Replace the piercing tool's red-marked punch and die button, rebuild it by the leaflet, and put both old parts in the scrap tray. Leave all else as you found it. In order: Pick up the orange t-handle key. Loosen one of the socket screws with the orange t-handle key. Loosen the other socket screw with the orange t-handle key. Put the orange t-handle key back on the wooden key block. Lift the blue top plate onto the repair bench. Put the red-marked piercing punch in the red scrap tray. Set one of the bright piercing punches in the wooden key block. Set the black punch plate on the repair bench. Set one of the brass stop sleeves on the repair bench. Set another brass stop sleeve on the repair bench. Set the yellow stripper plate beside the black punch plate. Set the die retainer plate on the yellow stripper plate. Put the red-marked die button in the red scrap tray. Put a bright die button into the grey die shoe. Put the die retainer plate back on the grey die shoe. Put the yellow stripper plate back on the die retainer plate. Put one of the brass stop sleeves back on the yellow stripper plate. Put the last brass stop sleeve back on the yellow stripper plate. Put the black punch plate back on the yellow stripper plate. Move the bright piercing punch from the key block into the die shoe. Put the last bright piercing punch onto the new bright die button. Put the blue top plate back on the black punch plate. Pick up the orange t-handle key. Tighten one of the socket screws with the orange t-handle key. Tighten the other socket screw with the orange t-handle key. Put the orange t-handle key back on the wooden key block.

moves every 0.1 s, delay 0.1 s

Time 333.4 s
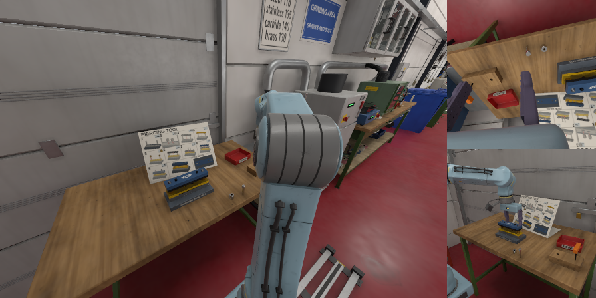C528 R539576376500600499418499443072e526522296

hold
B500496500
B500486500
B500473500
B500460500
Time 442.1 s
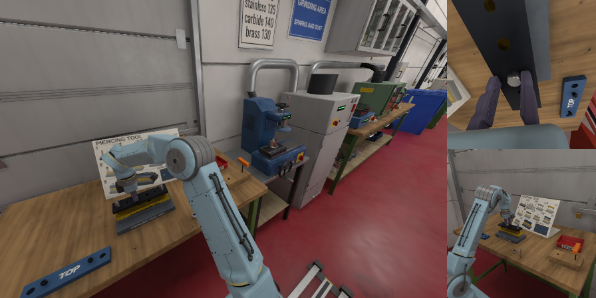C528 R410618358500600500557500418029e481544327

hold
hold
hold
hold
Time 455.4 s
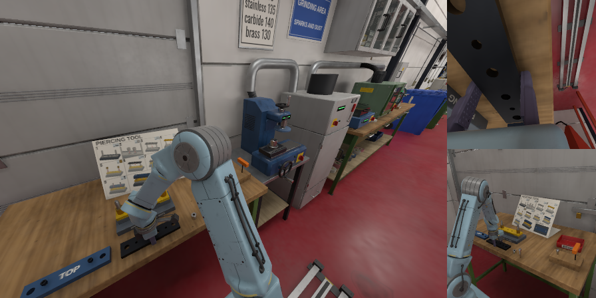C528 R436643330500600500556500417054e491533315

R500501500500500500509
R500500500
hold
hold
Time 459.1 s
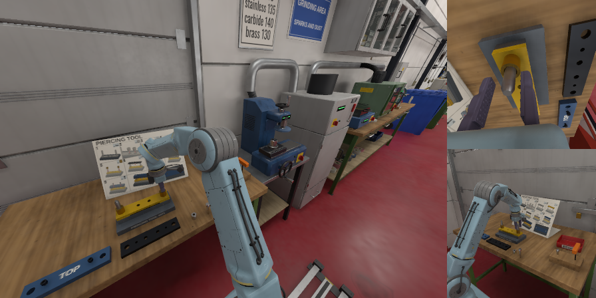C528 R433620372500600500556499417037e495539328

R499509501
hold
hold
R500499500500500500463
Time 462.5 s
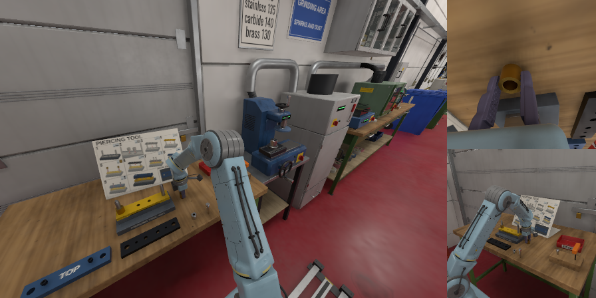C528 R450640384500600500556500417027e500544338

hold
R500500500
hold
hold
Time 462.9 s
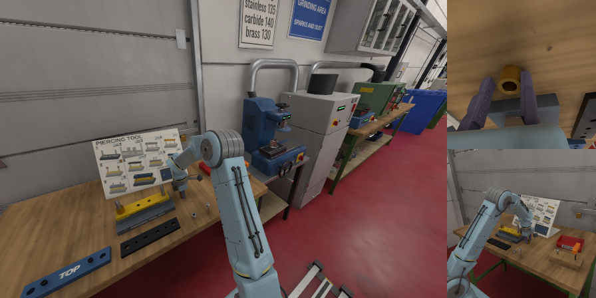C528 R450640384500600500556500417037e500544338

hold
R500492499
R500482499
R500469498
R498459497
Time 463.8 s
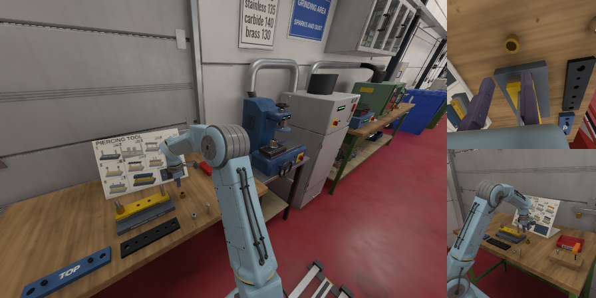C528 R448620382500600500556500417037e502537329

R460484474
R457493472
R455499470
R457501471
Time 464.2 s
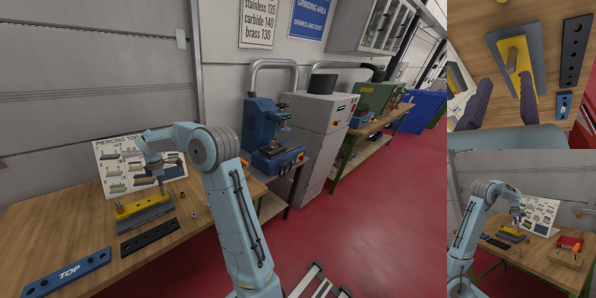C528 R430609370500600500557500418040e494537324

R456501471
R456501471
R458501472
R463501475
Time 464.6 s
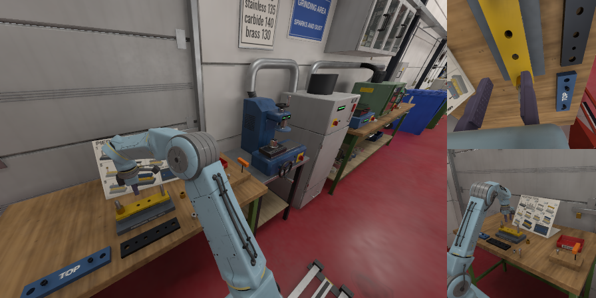C528 R411609357500600500557500418040e483540322

R471501481
R482501488e489508501
R492500494
R498500499
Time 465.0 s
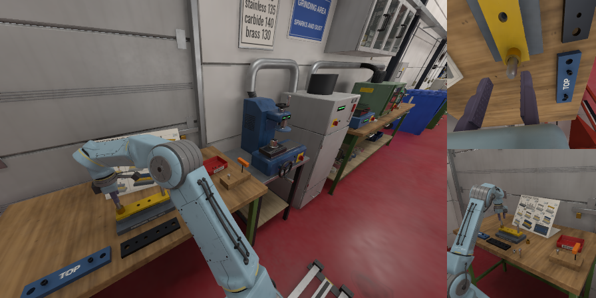C528 R398609348501600500557500418040e474545321

hold
hold
hold
R500500500
R500504500500500500497
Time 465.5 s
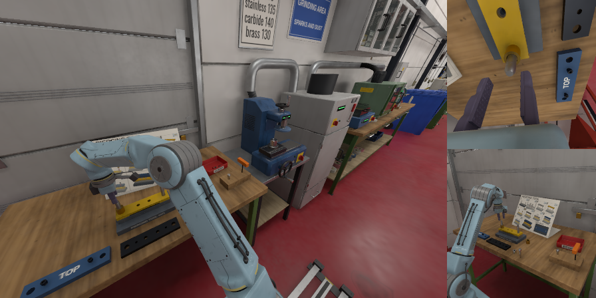C528 R398609348500600500557500418040e474545321

R500511500
R500520501
R499529501
R499530501
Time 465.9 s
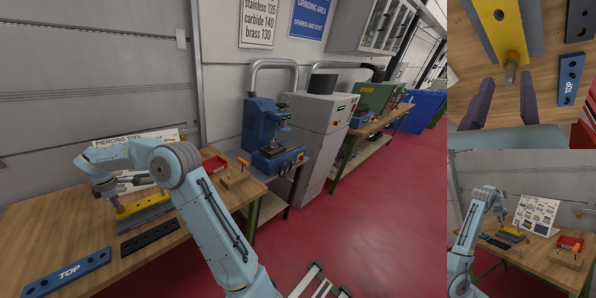C528 R398616348500600500556500417037e473546322

R499524501
R500513501
R500505501
hold
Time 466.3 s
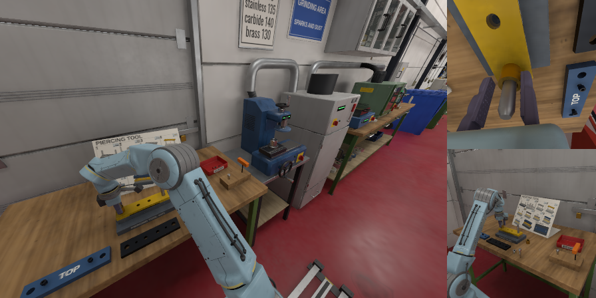C528 R398625348500600500556500417037e472549324

hold
R499500500500500500463
hold
hold
hold
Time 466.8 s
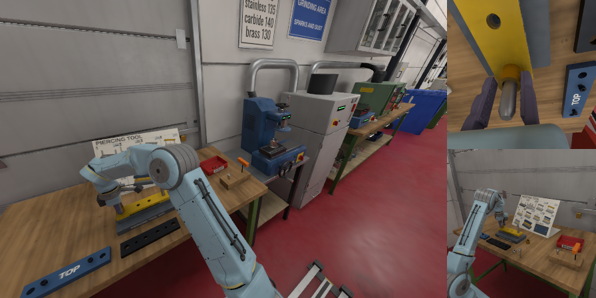C528 R397625348500600500556500417029e471549324

hold
hold
hold
hold
R500493500
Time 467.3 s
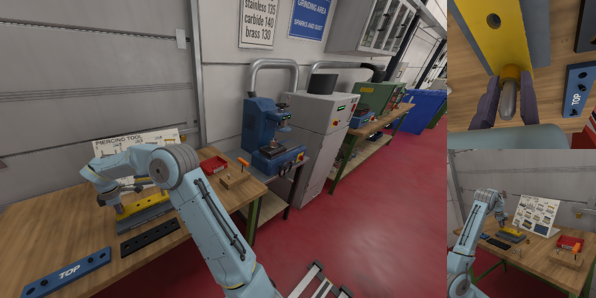C528 R397625348500600500556500417027e471549324

R500484500
R501472499
R501464499
R500457499
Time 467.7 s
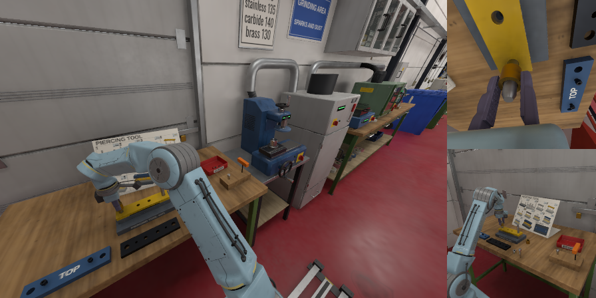C528 R397618348500600500556500417027e472547323

R498458496
R493474483
R487495470
R486518467
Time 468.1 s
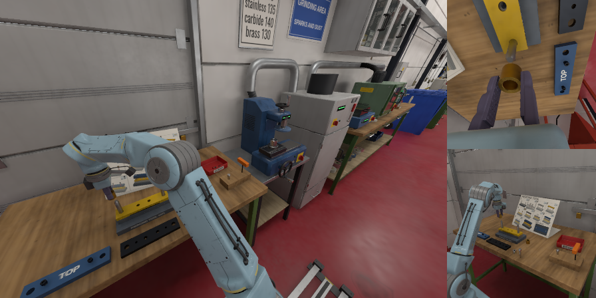C528 R396602345500600500556500417027e473544318

R488534472
R491543479
R493545486
R496546492
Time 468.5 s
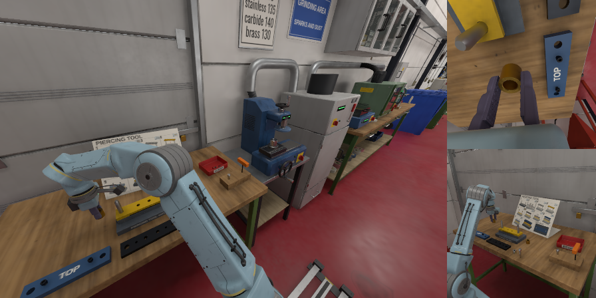C528 R391615333501600500556500417027e469546316

R498546495
R499537498500500501500
R500527499
R501520500
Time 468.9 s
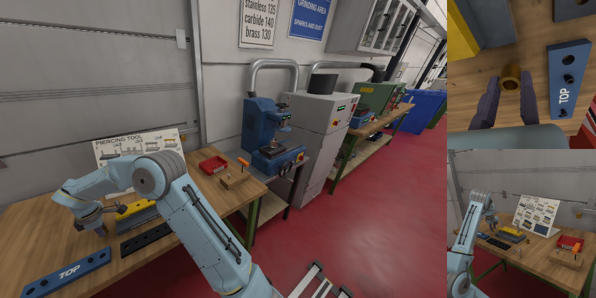C528 R390632330501600500557500418027e464550318

R500514500
R500507500
hold
hold
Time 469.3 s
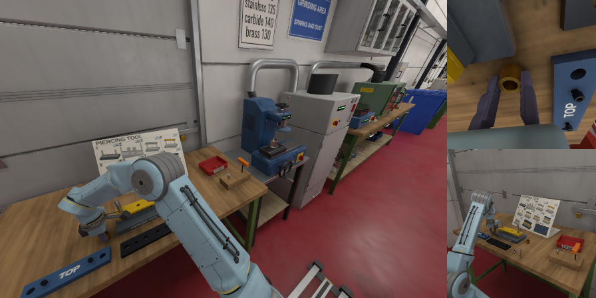C528 R390640330500600500557500417027e463552319

R500501500500500500510
hold
hold
hold
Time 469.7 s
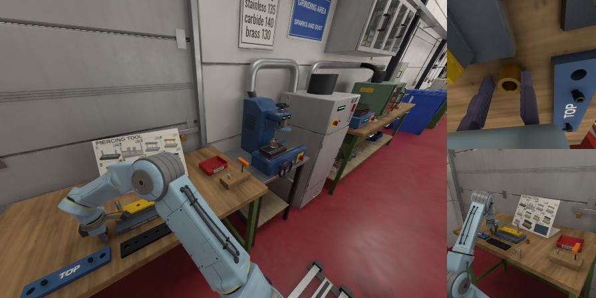C528 R390640330500600500557500418037e463552319

hold
R500492500
R501483499
R501471500
R502462501
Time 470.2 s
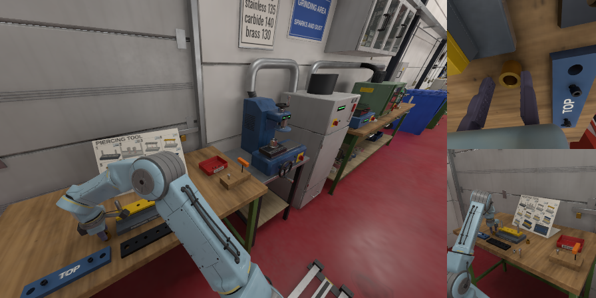C528 R390637330500600500556500417037e464551319

R505455504
R508453508500500500529
R515457515
R522466521
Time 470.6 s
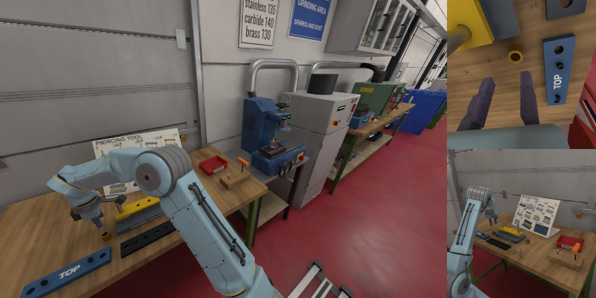C528 R392621331500600500556501417037e470545316

R529480529
R533495533
R534508534
R533516533e520498516
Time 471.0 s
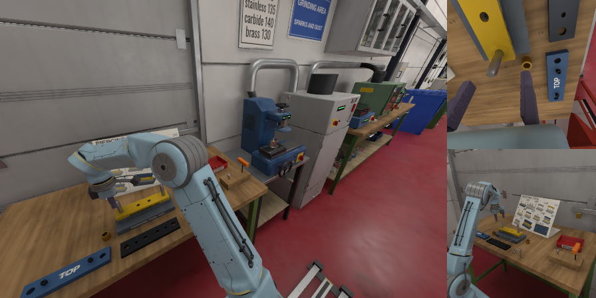C528 R404609344499600500556501417066e479540317

R528524528500500499500
R521528521
R511525511
R505518505
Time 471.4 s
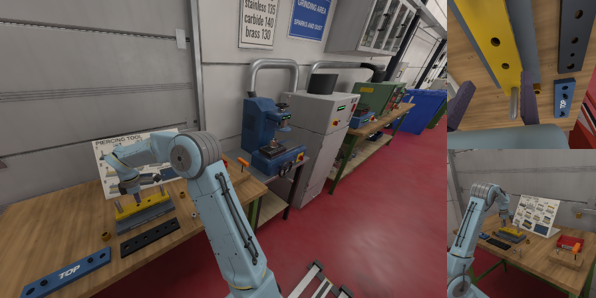C528 R416618356500600500557500418066e486540324

R501510501
hold
hold
hold
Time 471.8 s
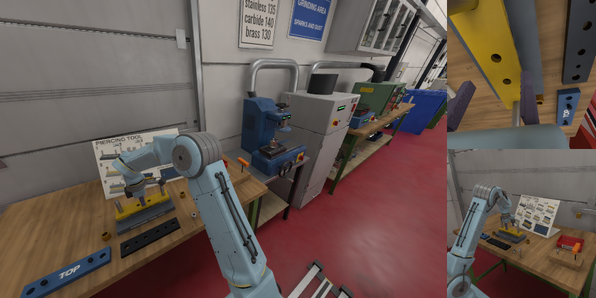C528 R417623357500600500556500417066e486541325

R500507500500500500497
R500515500
R499518501
R499516502
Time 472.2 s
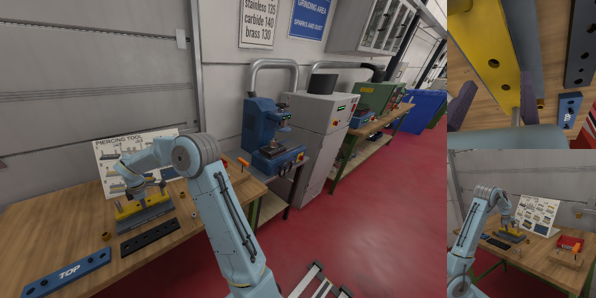C528 R417627357500600500556500417063e485542326

R499510502500499500500
hold
R500501500
R500501500500500500460
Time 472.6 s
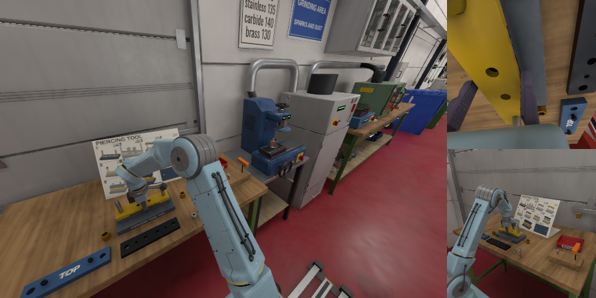C528 R417631358500600500557500418063e484543328

R500500500500500500460
R500500500500500500460
R500500500500500500460
R500500500500500500490
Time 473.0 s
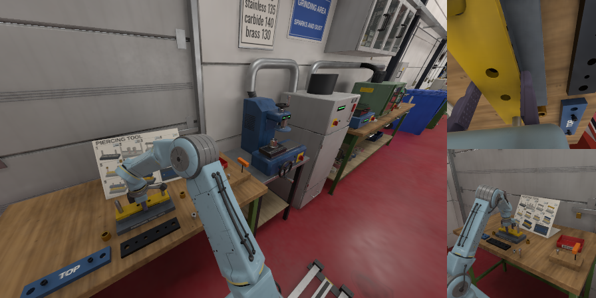C528 R417631358500600500557500418054e484543328

R500500500500500500490
R500500500500500500490
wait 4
R500494500
R500488500
R500482500
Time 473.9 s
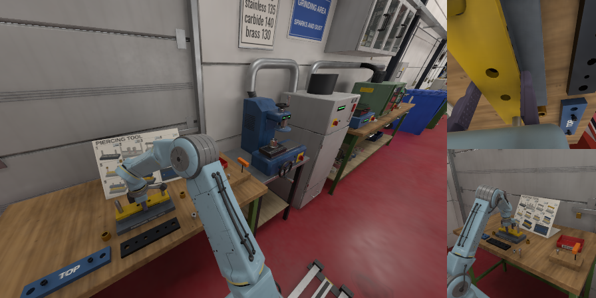C528 R417631357501600499557499418054e484543328

R500480500
R500477500
R500478500501500501500
R500480500
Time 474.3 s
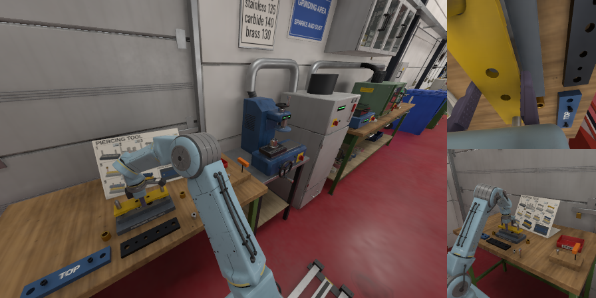C528 R417625357501600499557499418054e485541326

R500481500
R500481500
R500481500
R500480500
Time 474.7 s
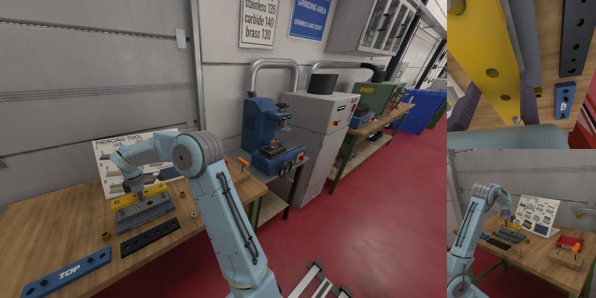C528 R417616358500600499557499418054e487540324

R501479498
R509481486
R518487473
R524497463
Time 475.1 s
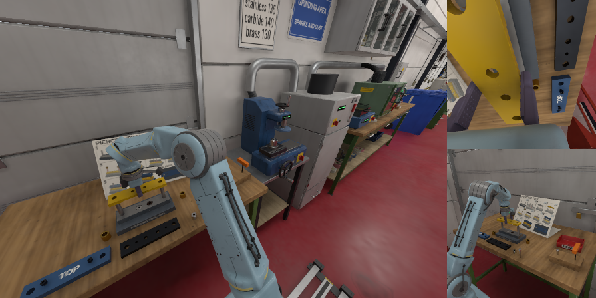C528 R419609355501600499557499418054e489537320

R526508459
R526520459
R523529464501501501500
R517538475
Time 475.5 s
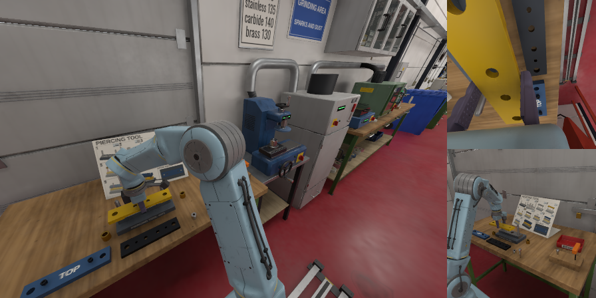C528 R428612340500600500557499418054e498529309

R512544483
R506540491
R502531496
R501521499
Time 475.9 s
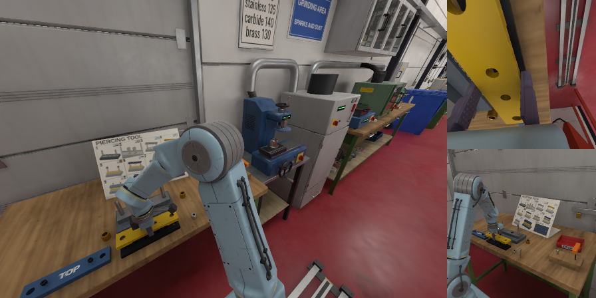C528 R436632330500600499556499417054e496530310

R500513500
R500504500
R500499500
hold
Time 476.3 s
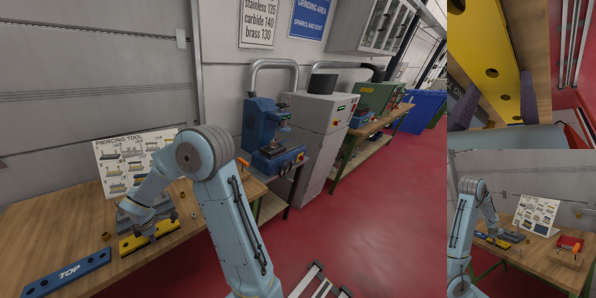C528 R436639330500600500556500417054e492532313

hold
R500501500500500500510
R500501500500500500509
R500500500
hold
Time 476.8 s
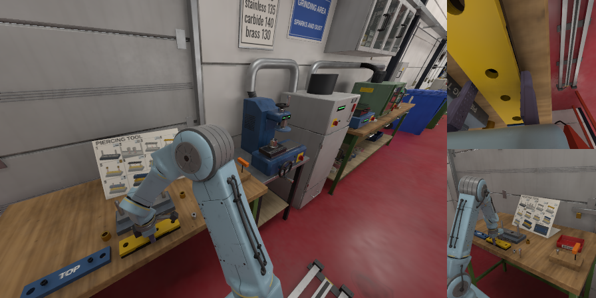C528 R436640330500600500556499417064e492532313

hold
hold
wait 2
R501492500
R500483501500500500503
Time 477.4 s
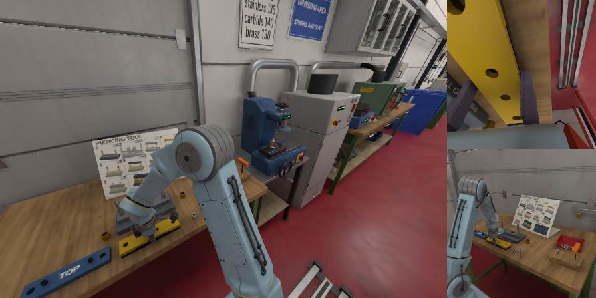C528 R436639330500600500556500417063e492532313

R494474509
R486472521
R478479533
R474489541
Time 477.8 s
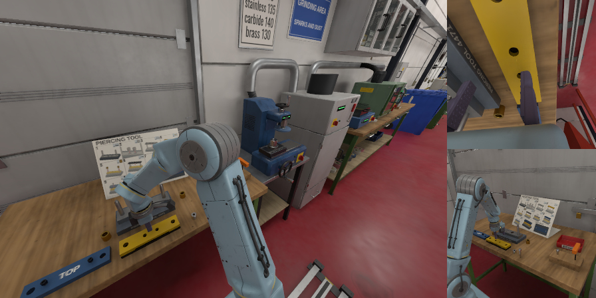C528 R431628336500600500556500417066e495531312

R473496543
R474499541500499500500
R480500531
R487500520
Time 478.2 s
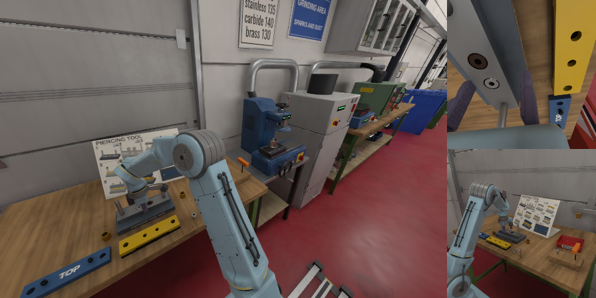C528 R421626352500600499557499418066e487538322

R494500508
hold
R500500500
hold
R500501500500500500497
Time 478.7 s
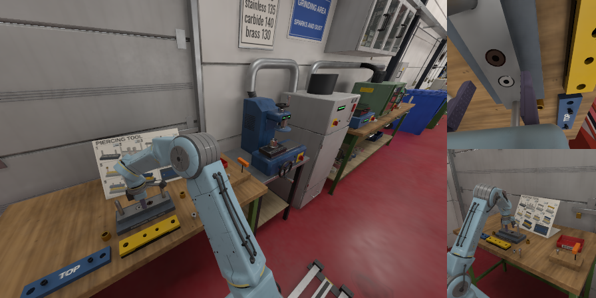C528 R417627357500600499557500418066e485542326

R500508500
R500515500
R499518501
R499517502
